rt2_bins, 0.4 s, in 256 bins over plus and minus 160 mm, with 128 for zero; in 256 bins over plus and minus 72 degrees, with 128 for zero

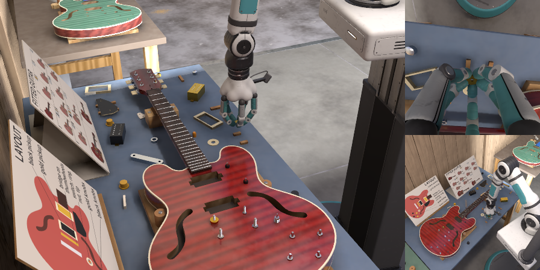R 437 32 59, 1 0 -100, 58 81 0, 15, tips 0 -16 146, 14 -5 146, 8 12 146, -9 13 146, -15 -5 145. Base. Camera 691 1168 802, -11 -82 -56, -99 15 -3

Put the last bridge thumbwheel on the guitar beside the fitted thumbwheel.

0 141 201 161 128 128 197 255 128 129 127 127 128 127 127 127 127 129 126 127 129 129 128 128 128 128
